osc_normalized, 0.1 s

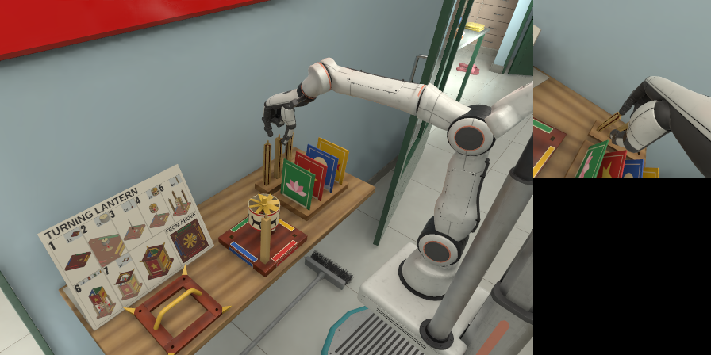R 641 127 283, 5 1 -100, 99 10 5, 24, tips 21 35 176, 21 98 178, 9 62 105, -14 57 94, -31 55 84. Base. Camera -145 899 948, 58 -54 -61, -66 -75 3

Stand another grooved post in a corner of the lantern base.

[0.090, -0.105, -0.004, 0.000, 0.000, 0.000, 0.65, 0.000, 0.000, 0.000, 0.000, 0.000, 0.000, 0.000, 0.000, 0.000, 0.000, 0.000, 0.000, 0.000, 0.000, 0.000, 0.000, 0.000, 0.000]
